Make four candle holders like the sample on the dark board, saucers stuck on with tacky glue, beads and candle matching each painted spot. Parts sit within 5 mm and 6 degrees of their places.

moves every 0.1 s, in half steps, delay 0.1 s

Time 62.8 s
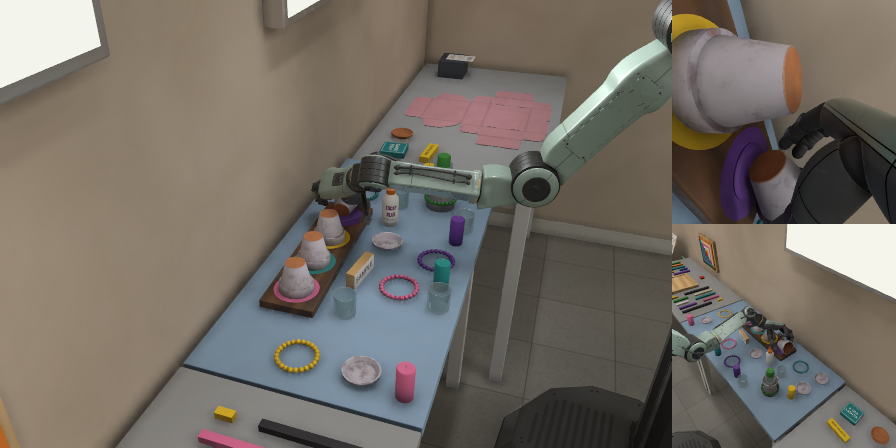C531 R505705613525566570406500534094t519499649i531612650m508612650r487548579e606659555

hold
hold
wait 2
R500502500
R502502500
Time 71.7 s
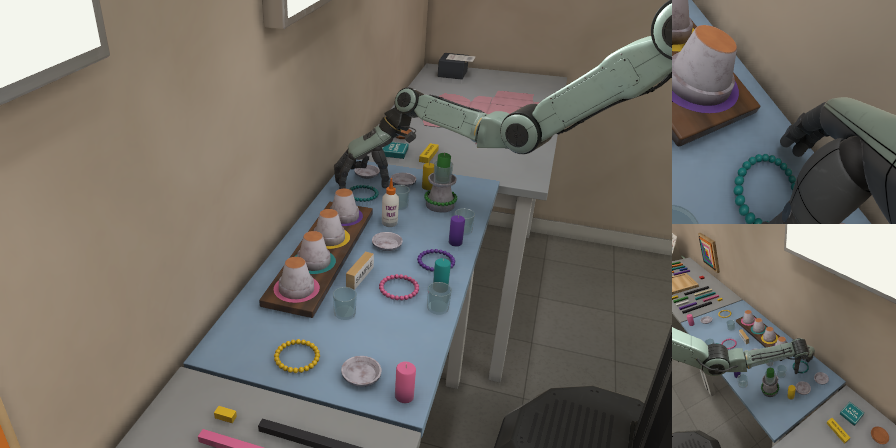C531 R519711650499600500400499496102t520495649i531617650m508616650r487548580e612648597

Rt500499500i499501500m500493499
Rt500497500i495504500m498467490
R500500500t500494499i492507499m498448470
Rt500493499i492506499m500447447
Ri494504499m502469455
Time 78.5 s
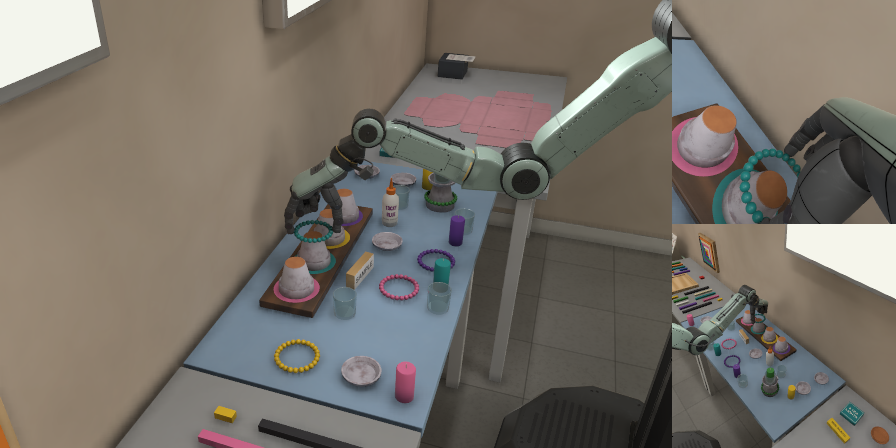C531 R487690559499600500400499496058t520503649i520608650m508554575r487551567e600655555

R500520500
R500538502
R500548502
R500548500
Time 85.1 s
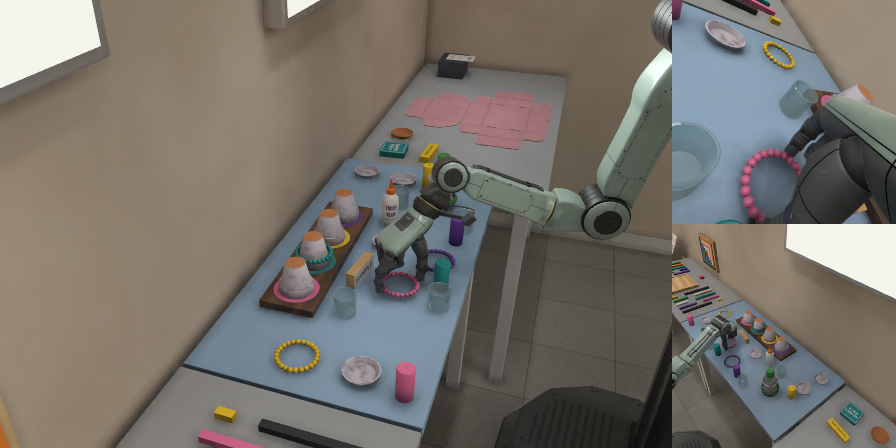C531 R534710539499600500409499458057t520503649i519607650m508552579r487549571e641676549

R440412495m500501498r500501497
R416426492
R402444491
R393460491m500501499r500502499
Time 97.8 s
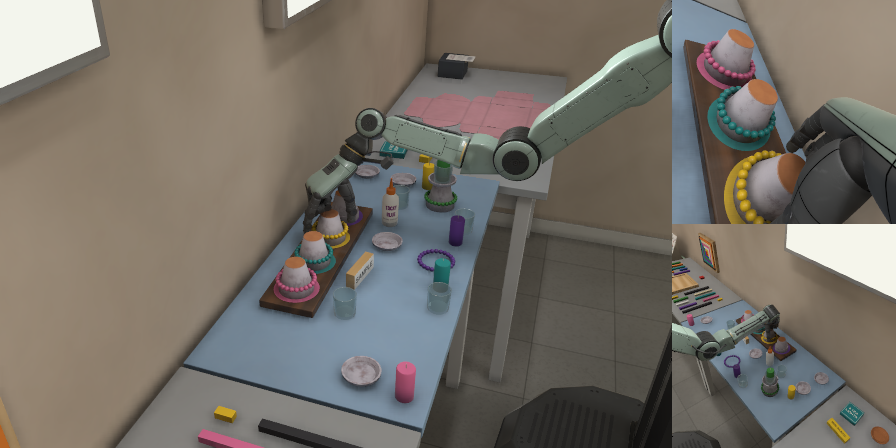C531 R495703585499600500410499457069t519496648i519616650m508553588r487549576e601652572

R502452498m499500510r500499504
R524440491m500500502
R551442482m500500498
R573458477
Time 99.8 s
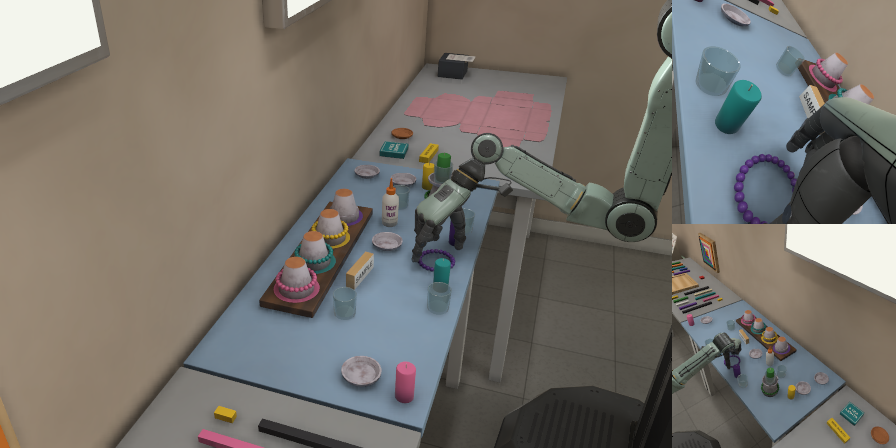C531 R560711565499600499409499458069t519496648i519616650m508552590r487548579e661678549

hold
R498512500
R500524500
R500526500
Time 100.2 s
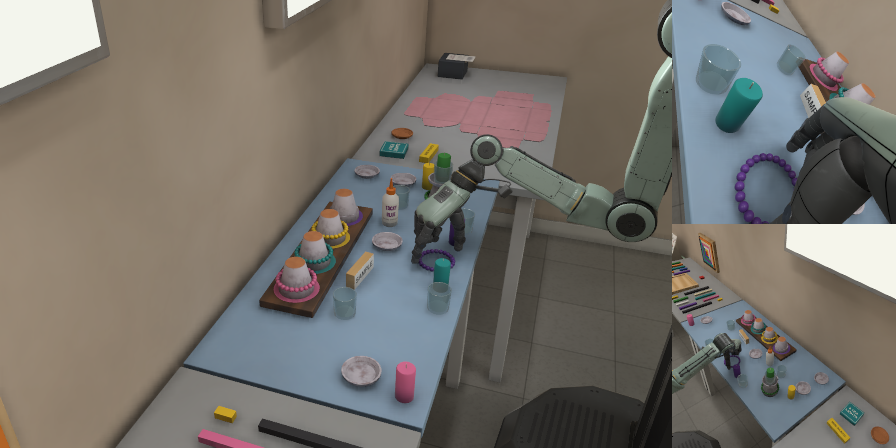C531 R560714565499600499410499457069t519496648i519616650m508552590r487548579e661678549

R500520500
R500510500
hold
hold
Rt500505500i500498500
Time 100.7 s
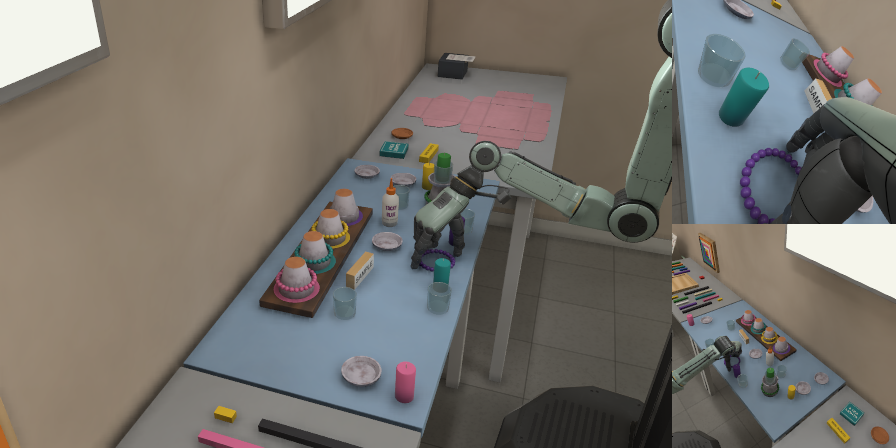C531 R559716565499600500409499458069t519496648i519616650m508552590r487548579e662678549

Rt500508500i500494500
Rt500511500i500491500
Rt500513501i500489500
Rt500507501i500490500
Rt500504501i501500500
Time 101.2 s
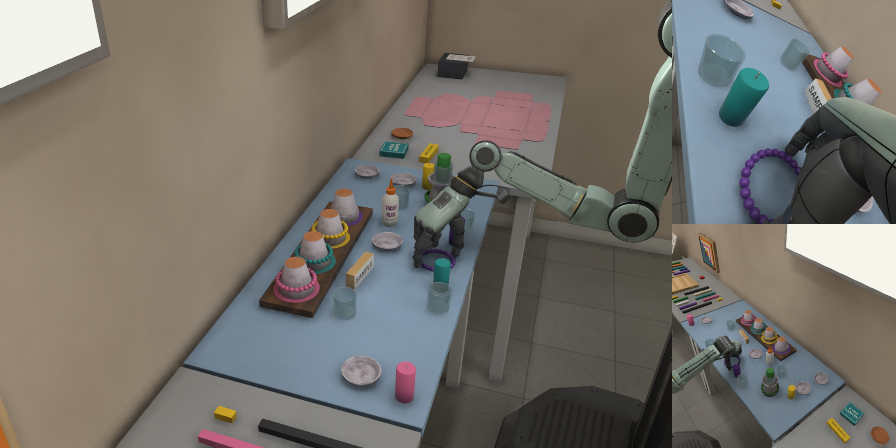C531 R559716565499600500409499458059t519502648i519608650m508552590r487548579e662678549

Rt501508501i501497501m500500498r500500499
R502504498t501513501i501493501m500499496r500500496
Ri500490501
Rm500500496r500500496
Rt501512500m501500496r500500497
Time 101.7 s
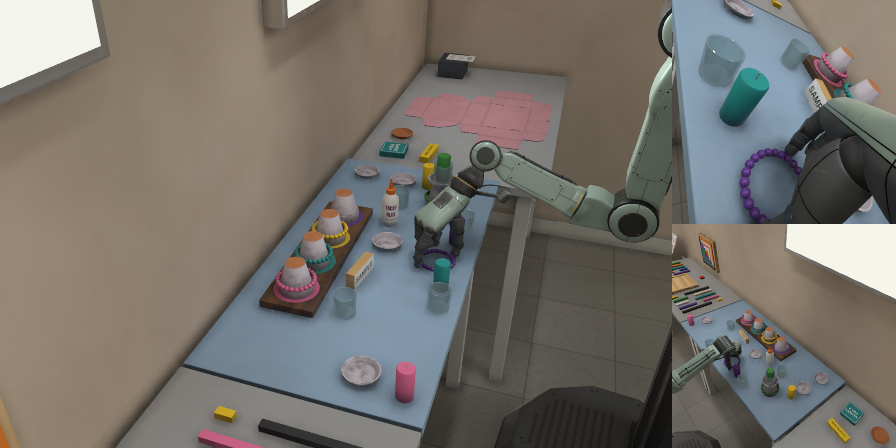C531 R560716565499600500409499457058t519503649i519608650m508552586r487548576e662678549

Rr500500497
R500490500m500500496r500501497
R498462502
R485430511m500500496r500501497
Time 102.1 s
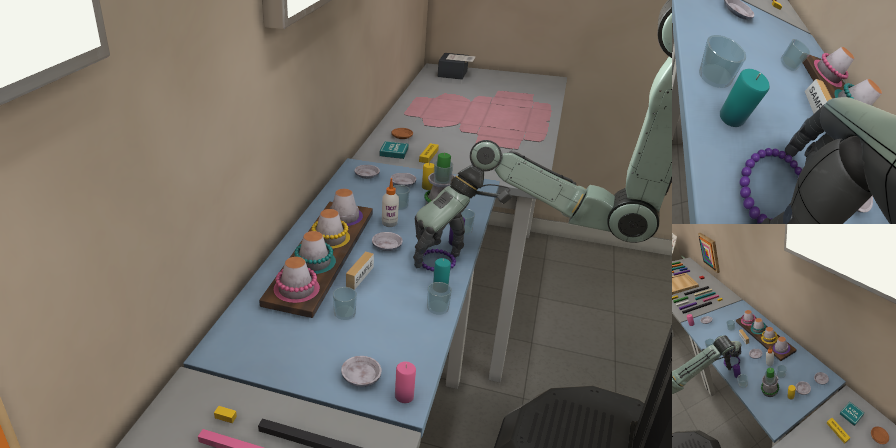C531 R560714565499600500410499457057t519504649i519608650m508552582r487549572e661678549

R472410525
R454412541m500500497r500501497
R435426555
R422444565m500501498r500501498
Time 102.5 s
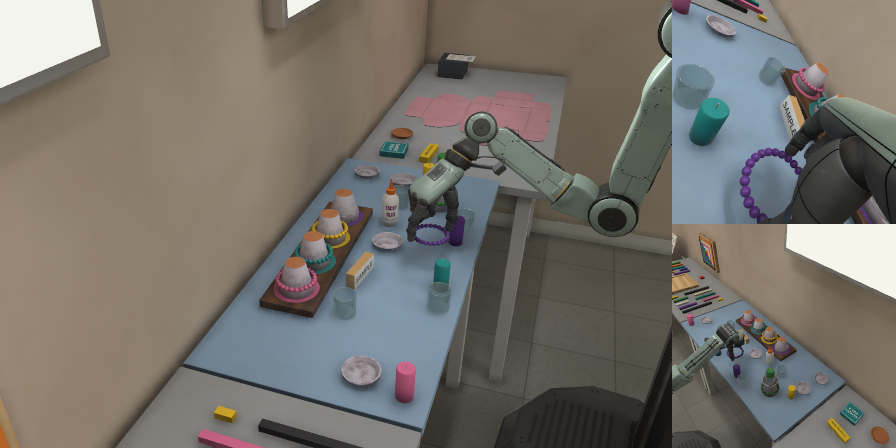C531 R552695572499600500409499458057t520504649i519608650m508552578r487550569e644676558

R417460570
R414474573
R414482575
R412490575
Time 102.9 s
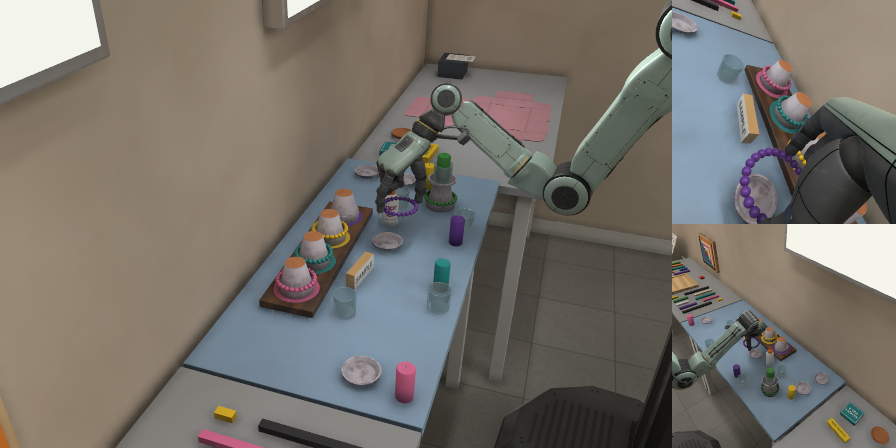C531 R533687587500600499410499457057t520504649i519609650m508553576r487551567e624667570

R412496573
R418500568
R424502565
R437508556
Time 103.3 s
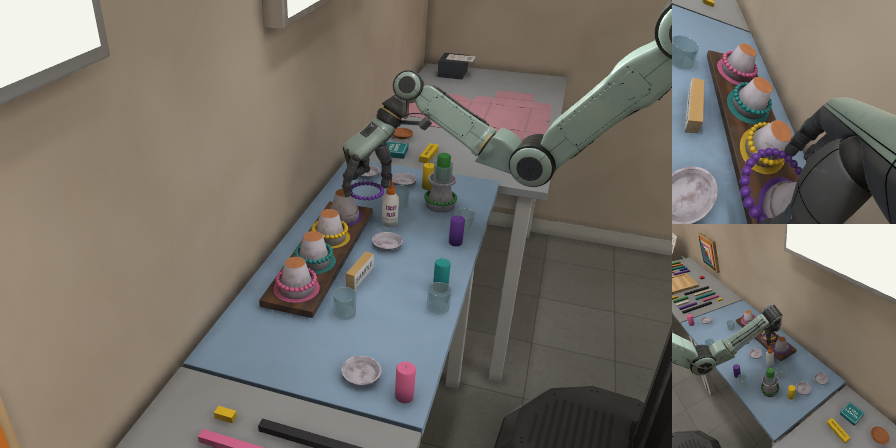C531 R514686603500600499410500457057t520504649i519609650m508553576r487551567e608654581

R454520541
R472524525
R488514510
hold
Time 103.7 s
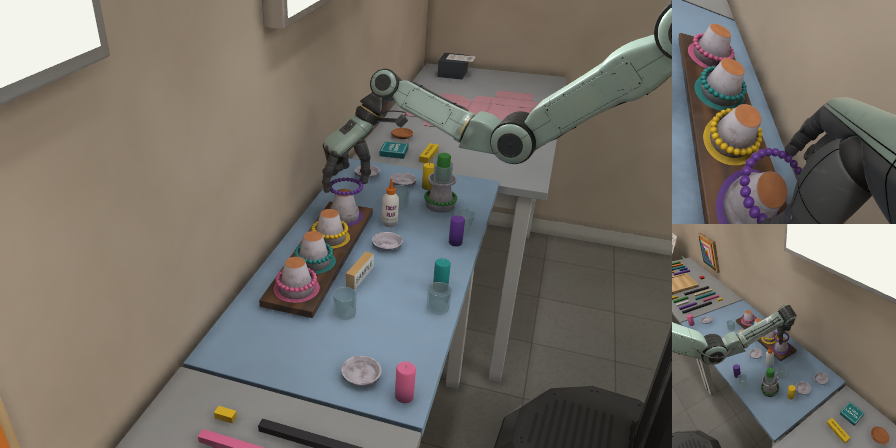C531 R505690612500600499410499457057t520504649i519609650m508553576r487551567e603648586

hold
hold
hold
hold
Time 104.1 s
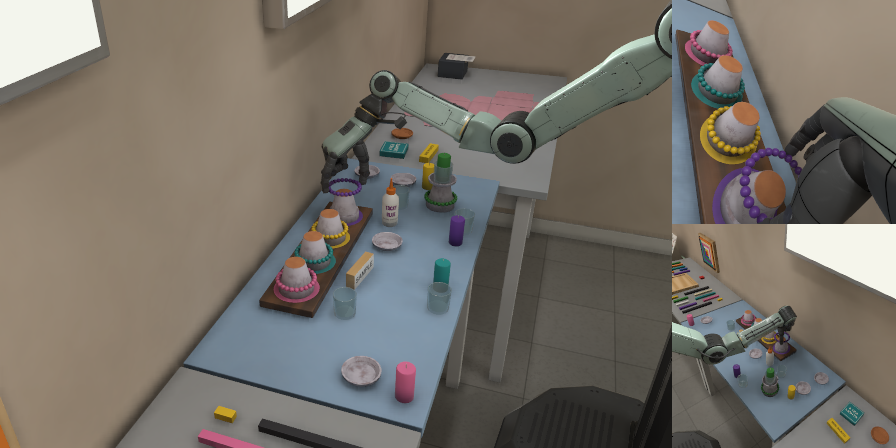C531 R505690611499600499409499458057t520504649i519609650m508553576r487551567e603648585

R498502498
hold
hold
hold
R502518500
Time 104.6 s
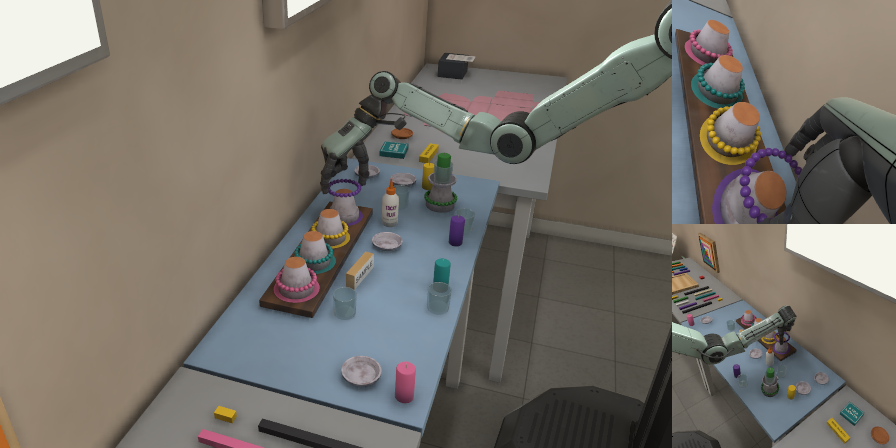C531 R505690611499600499409499458057t520504649i519609650m508553576r487551567e603648585

R502540500
R500550500t499511500i501490500m500501499r500501500
R500548500
R500538500
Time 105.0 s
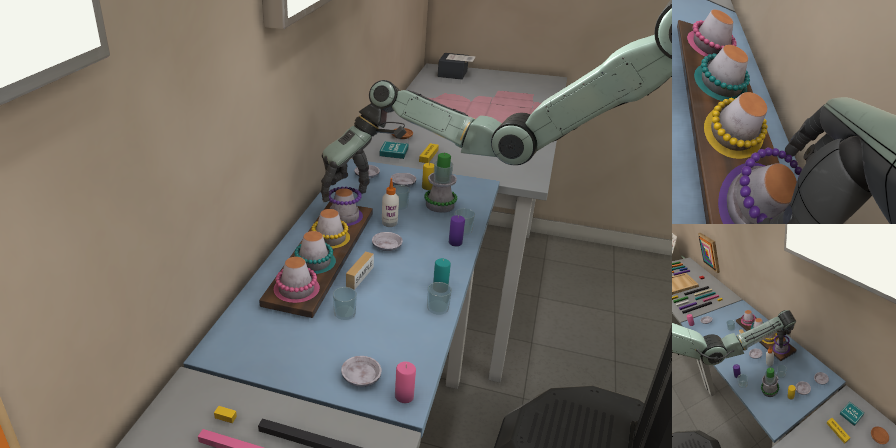C531 R505699611499600499409499457058t519504649i519609650m508554576r487551567e604649585

R500526500
R500512500
hold
hold
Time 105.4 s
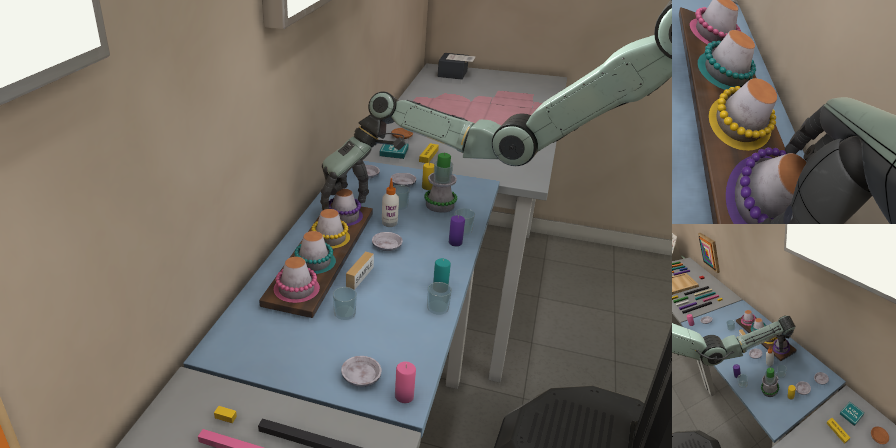C531 R505704611499600499409499458058t519504649i519609650m508554575r487552567e604649585

Rt500505501i500495501
Rt500499500i500499500
Ri500501500
hold
Rt500499500i500501500
Ri500501500
Rt500495500i500505500m500500501r500500501
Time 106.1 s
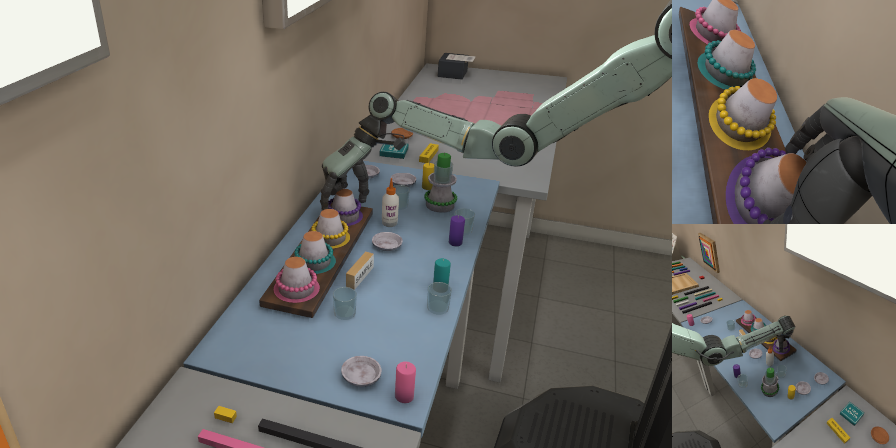C531 R505704611499600499409499458061t518502648i519611650m508554575r487552567e604649584

Rt500493500i500507500m500500503r500498505
Rt501495500i500505500m500498511r500497508
Rm500499509r500497508
R500490500m499500514r500499506
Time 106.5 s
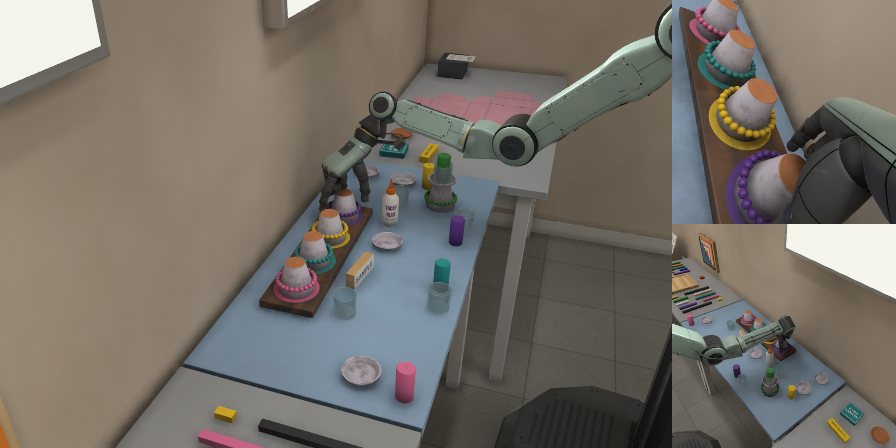C531 R505703611499600499409499458070t519496648i519617650m508552583r487549575e604650585

R500468500m499501512r500500504
R500444500m500500506r500500503
R500432500m500500499
R500444500
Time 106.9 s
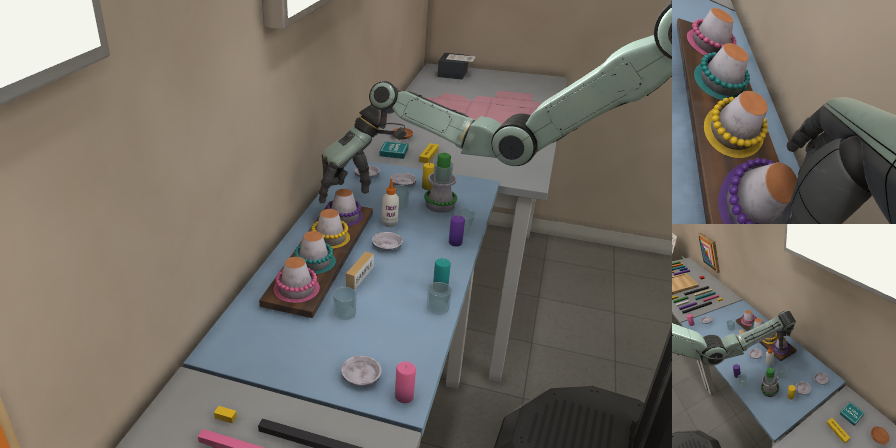C531 R505693611499600500409499458070t519496649i519617650m508553592r487548579e604649585

R500474500
Rm500500499
hold
hold
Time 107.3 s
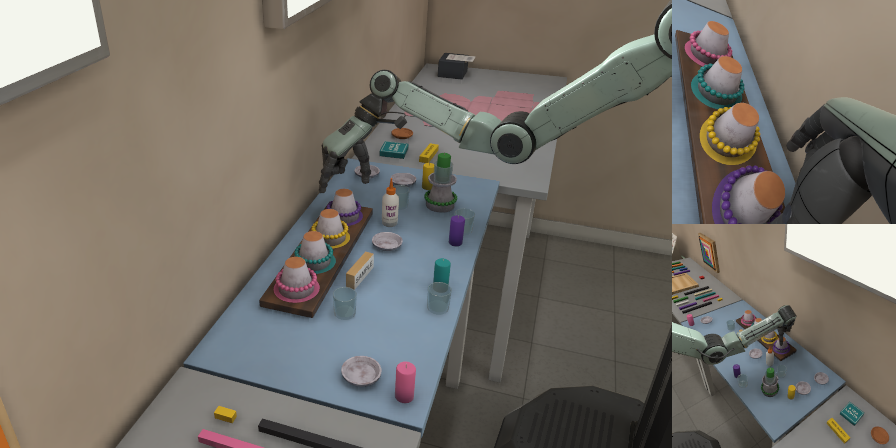C531 R505690611499600499409499458070t519496649i519617650m508553590r487548579e603648585

Ri501500500
Rt500498500i503502500m500501513
Rt500495500i507506500m499512537
Rt500493499i508506500m499546555
Rt500494499i508506499m501569545
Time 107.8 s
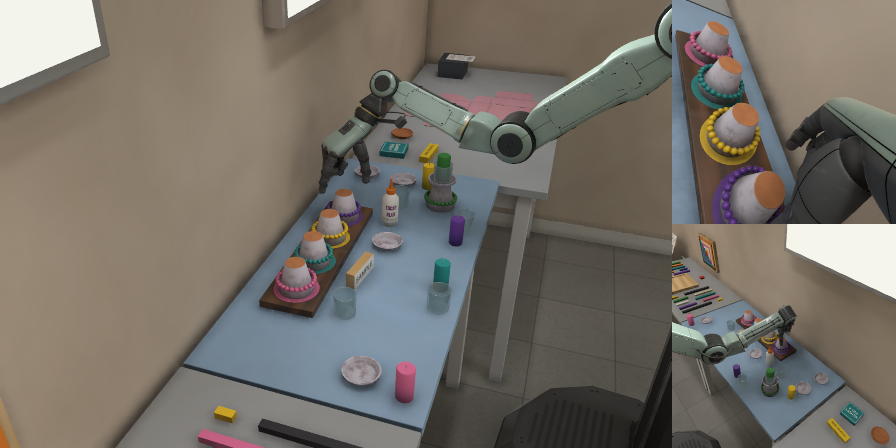C531 R505690611499600499409499458084t519491648i525623650m506564628r487548579e603648585

Rm502551523
Rm501529503
Rm500513500
Ri501502499
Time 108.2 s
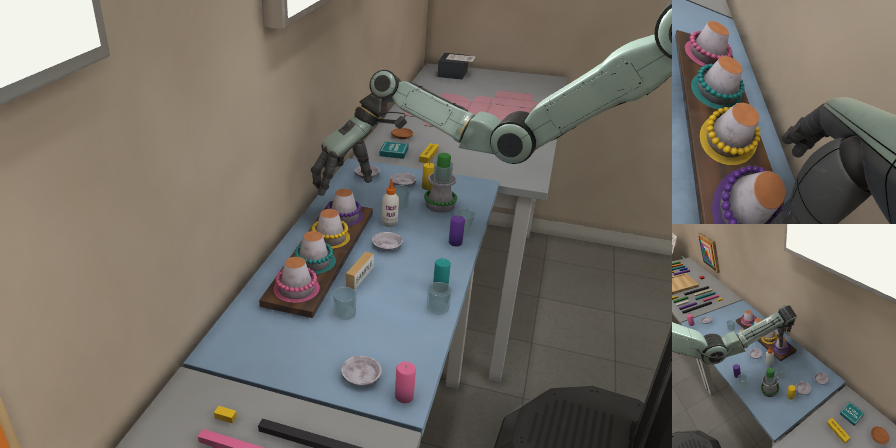C531 R505690611499600499409499458114t519487647i530623650m508618650r487548579e603648585

Rm500505500
hold
R504486501495502497500t500508501i500499499m500497499
R510460502487508493500t500511501i500496499m500493500
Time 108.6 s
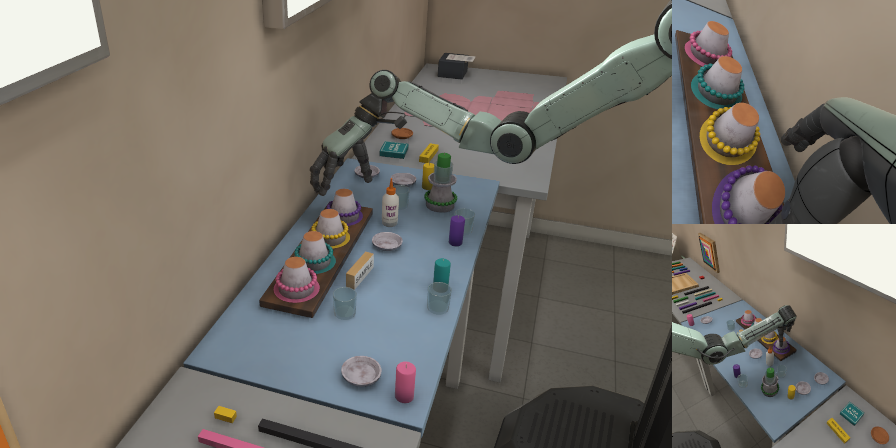C531 R505689611500600498409499458114t519489648i530620651m508625650r487548579e603648586

R523450505475514491500t500513501i500494499m500491500
R545460508462520486500t500511500i501494498m500489500
R561476509452524483500t500511500i501493499m500489500
R567488511448526485500t500511500i500492500m500489500
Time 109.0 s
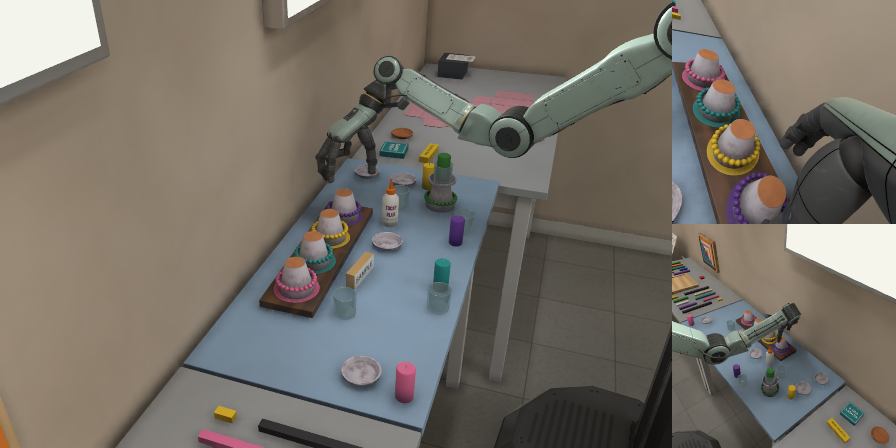C531 R513680611506597476405499470091t519503649i531612650m508614650r487548579e605647591

R568498509448524487500t500511500i500490500m500489500
R568504509451524489500t500510500i500489500m500489500
R566506506457522493500t500503500i500489500m500489500
R561504503464516496500t500502500i500495500m500495500
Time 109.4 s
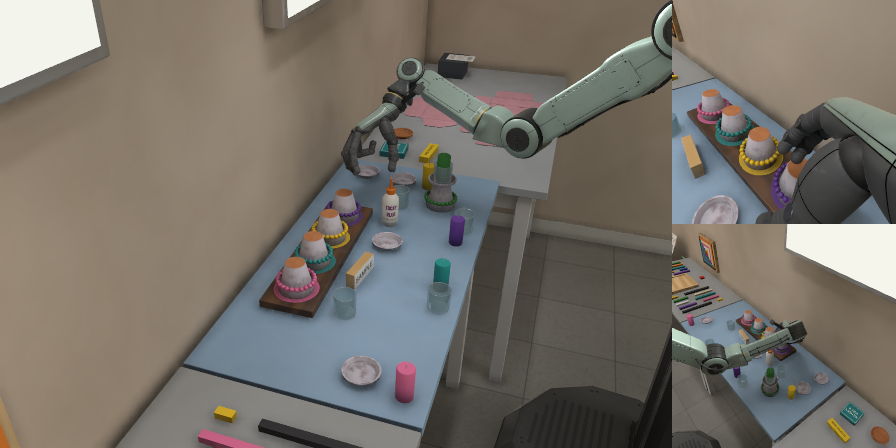C531 R528679612506580441401499489065t519516649i531600650m508600650r487548579e617653595

R543502501476510497500t500498500i500499500m501500500
R518502500t500504500i500499500m500499500r500500499
R502502500t500499500r500500501
Rt500500499i500499500m500499500
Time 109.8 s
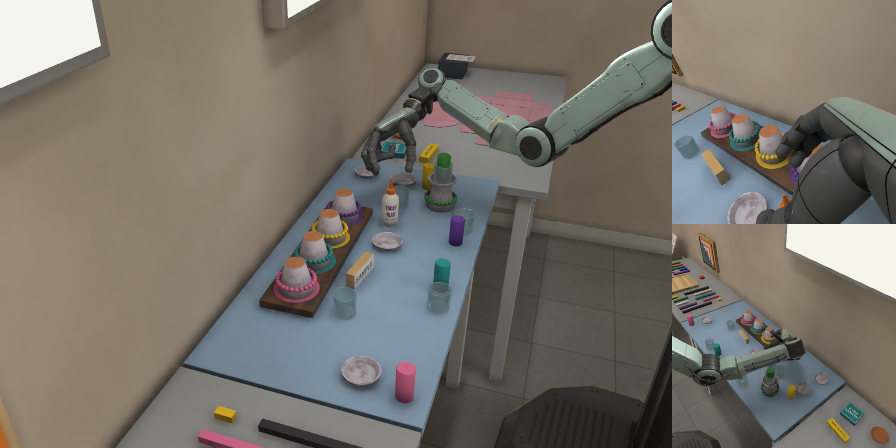C531 R535679612503571429400500496061t519516649i531596650m508597650r487548579e621655595

Rt500504500i500497500m500498500r500500499
R500512500t500502500i500499500m500499500r500500499
R500532500t500505500i500497500m500497500
R500556500t500499500i500501500m501500500r500500501
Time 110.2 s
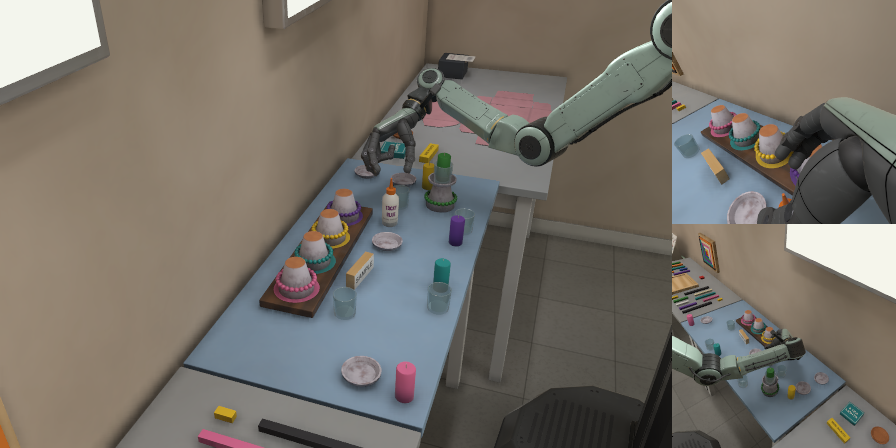C531 R535681612503571430400500495057t520519649i531594650m508595650r487548579e621655595

R500574500m500501500
R500582500i500501500m500501500
R500574500
R500562500
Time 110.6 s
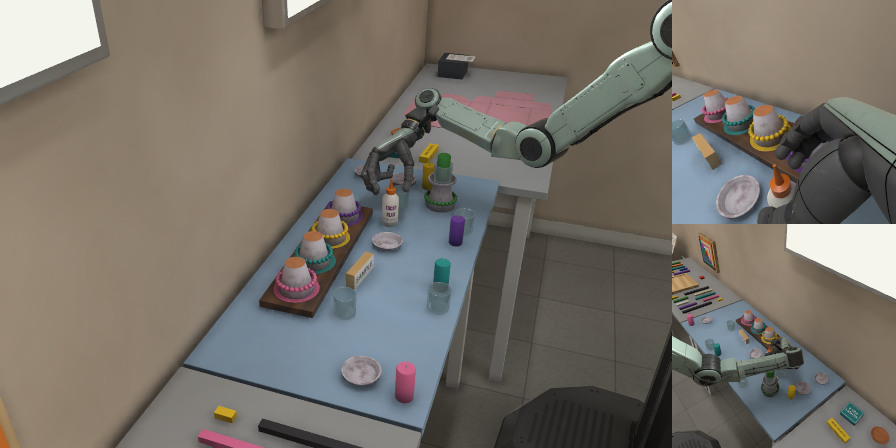C531 R535697612504570429400500495057t519518649i531595650m508595650r487548580e621656595

R500546502
R500530500
R500512500
hold
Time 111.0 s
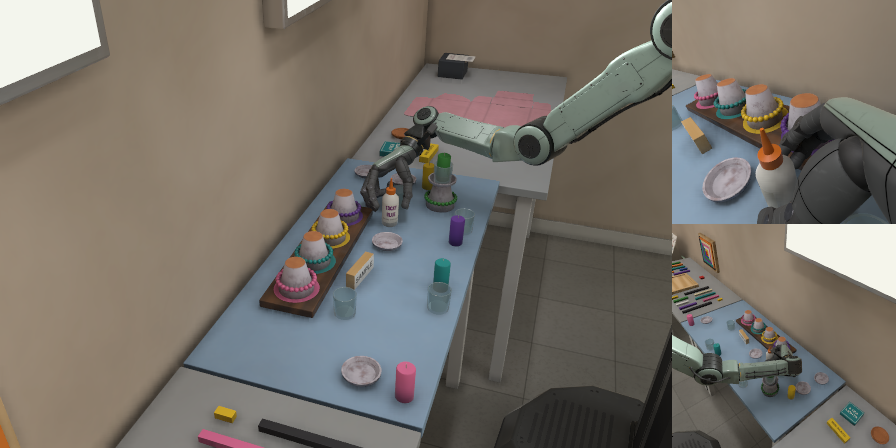C531 R535706612504571429400500495058t519518649i531595650m508595650r487548580e621655595

hold
hold
Rt500502500i500498500m500498500
Rt500505500i500495500m500495500
Rt500509500i500492500m500492500
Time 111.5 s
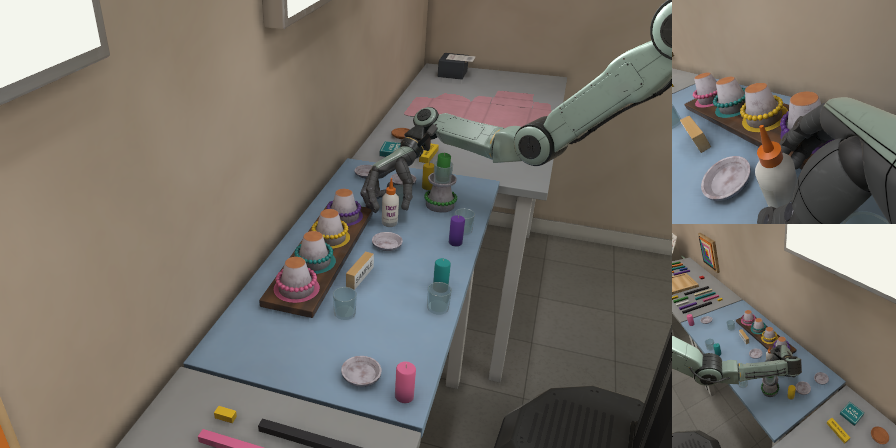C531 R535706612503571430400500495054t519519649i531593650m508593650r487548580e621655595

Rt500511500i500490500m500490500
Rt500511500i500489500m500489500
Rt500501500i500499500m500499500
Rt500504499i500499499m500499499r500500497
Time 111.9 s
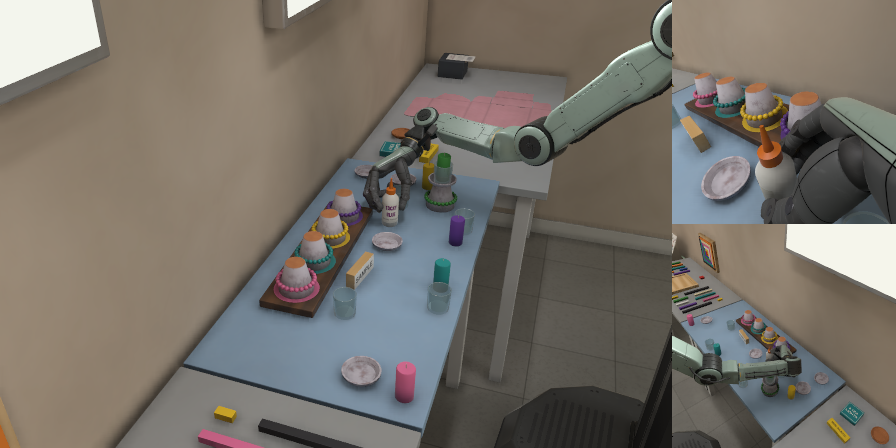C531 R535706612503571430400500495038t519527649i531584650m508584650r487548580e621655595

Rt500506498i499499499r500500496
R500496500t501508498i499495499m500495499
R498474498506498501500r500500496
R495448495516496501500t501506499
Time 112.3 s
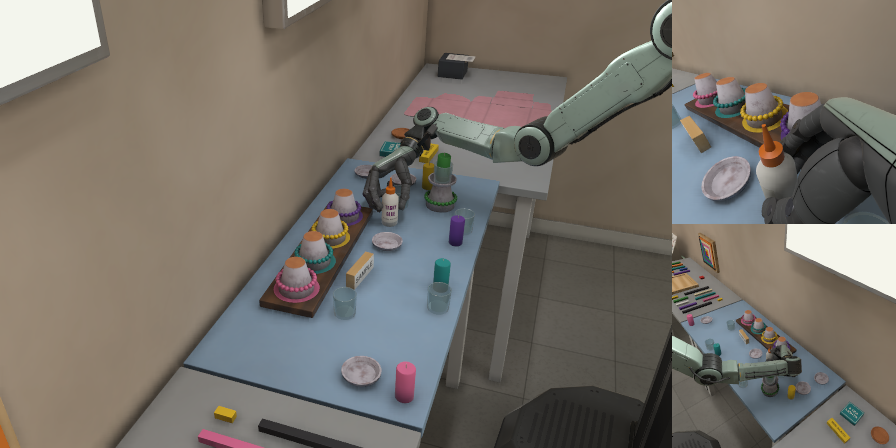C531 R535704612504572431400500495037t519528648i530584650m508584650r487548575e621656594

R489434485526494502500t501507499r500500497
R483432476530490502500r500501497
R478434471534490503500
R466438460542488505500i500497500m500497499r500501497
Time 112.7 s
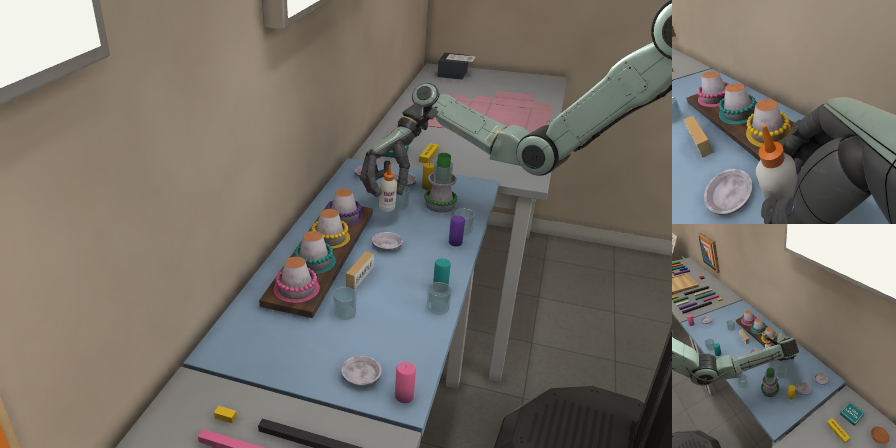C531 R531690608505586450401500489037t520528648i530584650m508584650r487549571e620659588

R455444445550484507500
R449452436556484508500r500501497
R447464433555484512500
R449476436552484513500
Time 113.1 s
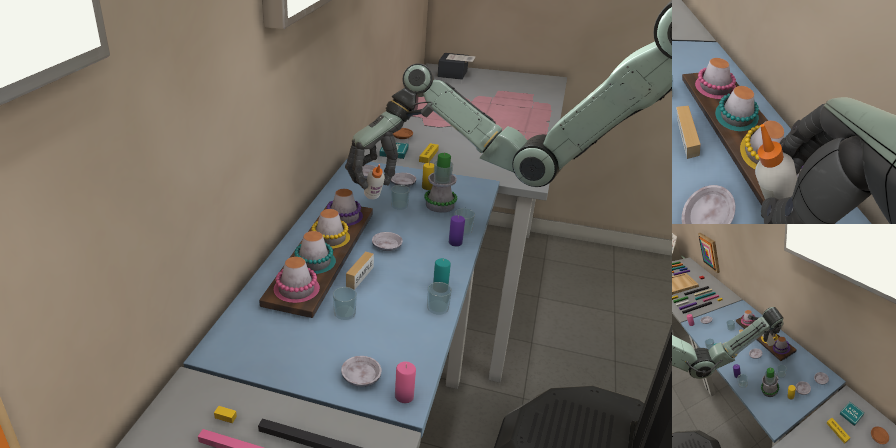C531 R520680596502599490403500477037t520528648i531584650m508584650r487550568e615661576

R450484438552484513500t500507499r500501499
R452488436554484516500
R452492436553484520500
R454498437551484519500
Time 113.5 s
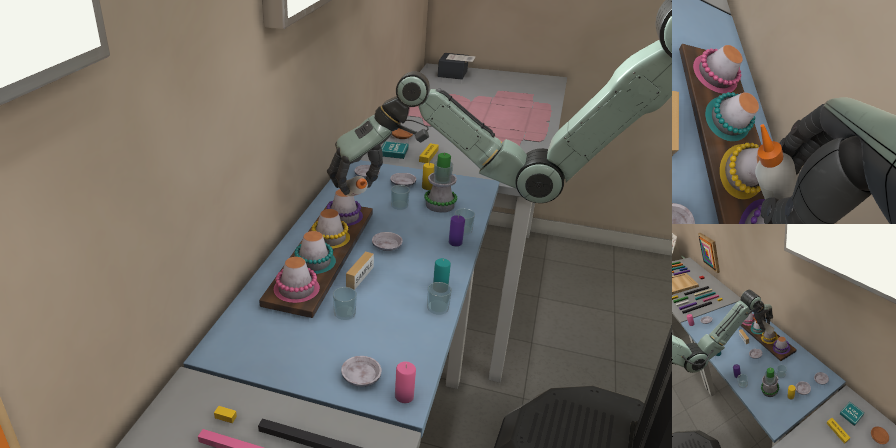C531 R509677584489595530406500466037t520528648i531584650m508584650r487551567e614664562

R454502439551484521500
R454506441550484523500
R452508440550484525500
R452508440549484527500
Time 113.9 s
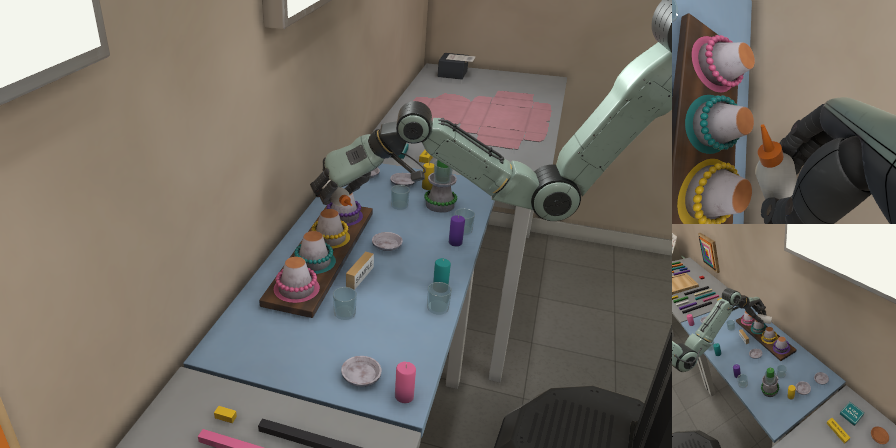C531 R497677572470573561411500455037t520528648i531584650m508584650r487551567e618667550

R452510440549484527500
R450510440547486529500
R449510442543486528500
R456512449536486524500
